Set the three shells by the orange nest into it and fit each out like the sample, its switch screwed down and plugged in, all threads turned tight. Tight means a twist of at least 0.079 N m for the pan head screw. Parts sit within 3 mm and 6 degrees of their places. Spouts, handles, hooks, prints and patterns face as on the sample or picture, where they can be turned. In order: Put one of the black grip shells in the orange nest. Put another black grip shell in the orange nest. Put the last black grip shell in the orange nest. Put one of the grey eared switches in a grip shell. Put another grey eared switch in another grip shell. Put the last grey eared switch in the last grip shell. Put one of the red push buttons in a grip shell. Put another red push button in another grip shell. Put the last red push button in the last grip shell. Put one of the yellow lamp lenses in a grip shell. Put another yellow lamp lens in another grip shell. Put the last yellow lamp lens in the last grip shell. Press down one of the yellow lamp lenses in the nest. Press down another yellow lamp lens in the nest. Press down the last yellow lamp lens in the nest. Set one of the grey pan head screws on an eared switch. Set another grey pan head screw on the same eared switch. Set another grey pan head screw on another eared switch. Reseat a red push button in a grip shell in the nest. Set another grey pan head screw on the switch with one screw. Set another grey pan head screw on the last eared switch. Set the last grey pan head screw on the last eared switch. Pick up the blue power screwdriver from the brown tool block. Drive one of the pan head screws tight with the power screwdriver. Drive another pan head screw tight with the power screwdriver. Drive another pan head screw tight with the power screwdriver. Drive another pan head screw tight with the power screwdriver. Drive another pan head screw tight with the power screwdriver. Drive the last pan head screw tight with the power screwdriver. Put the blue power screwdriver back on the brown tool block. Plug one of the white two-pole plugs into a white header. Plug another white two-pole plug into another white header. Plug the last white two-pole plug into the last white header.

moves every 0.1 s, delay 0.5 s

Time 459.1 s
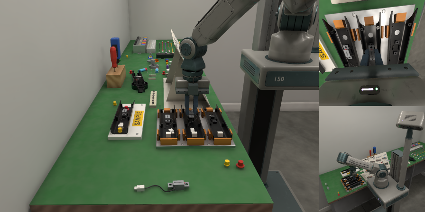C524 R527600457501600500600499498015e577480419

R500502500
hold
hold
R500502500500500499510
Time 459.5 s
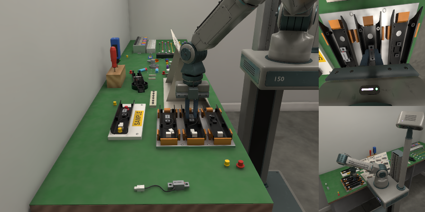C524 R527603457501600500600499498015e576483418

R500502500500500499506
hold
hold
R500496500
R500489500
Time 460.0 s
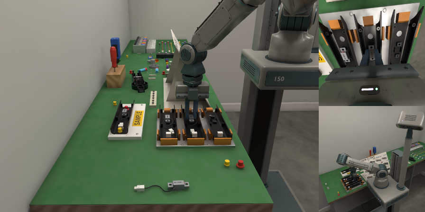C524 R527604457501600500600499498019e576483418

R499483497500498501500
R499481491500495500500
R497485481500490500500
R495492472500485500500
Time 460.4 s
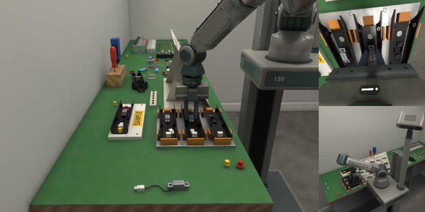C524 R527604457501600500600499498021e575484418

R494498466500481500500
R494500464500480500500e512506491
R494500465500480500500
R494500465500480500500
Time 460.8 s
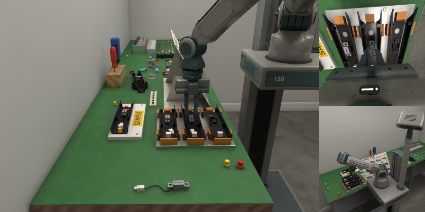C524 R526597454501600500600499503021e578480419

R493500465500480500503
R493501465500480500500
R494501464500481500500
R494500464499481500500e505508494
